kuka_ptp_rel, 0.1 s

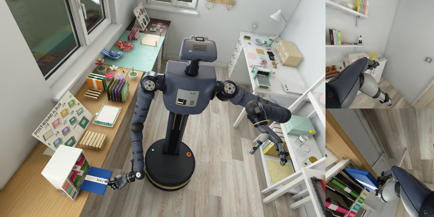R joints 17 14 -33 49 -47 -77 -67, 488 -440 46, 37 -90 25, 1 -26 -96, 10, tips 14 34 124, 23 60 125, 6 58 125, -10 43 56, -22 42 51. L joints 59 73 -29 141 37 -99 123, 494 330 596, 78 -23 -58, -41 -89 -20, 96, tips 15 12 123, 21 -106 124, 4 -106 125, -13 -107 122, -28 -104 102. Torso joints 815. Base. Camera 905 -128 1263, -68 -1 -74, -9 99 8

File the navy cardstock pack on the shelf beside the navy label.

R: PTP_REL {A1 0.05, A2 0.16, A3 0.05, A4 -0.19, A5 0.08, A6 0.28, A7 0.06}
R: GRIP(0.0)
L: PTP_REL {A1 0.06, A2 -0.14, A3 -0.08, A4 -0.06, A5 -0.08, A6 -0.07, A7 -0.06}
